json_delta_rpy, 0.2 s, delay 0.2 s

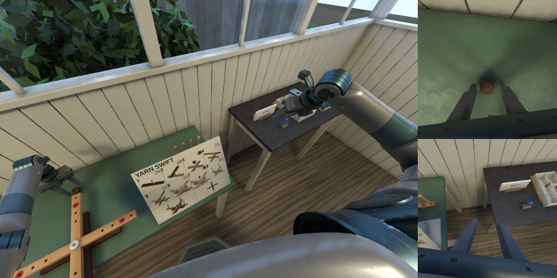R 533 -478 360, 49 -5 -87, -9 -100 0, 50. L 614 585 28, 0 0 -100, 46 -89 0, 54. Base. Head -16 50. Camera 129 -21 806, 62 -18 -76, -27 -96 0

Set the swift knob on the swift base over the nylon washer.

{"left": {"position": {"x": 0.3, "y": 0.4, "z": -0.1}, "rotation": {"roll": 0.0, "pitch": 0.2, "yaw": 0.0}, "grip": 0.18}}
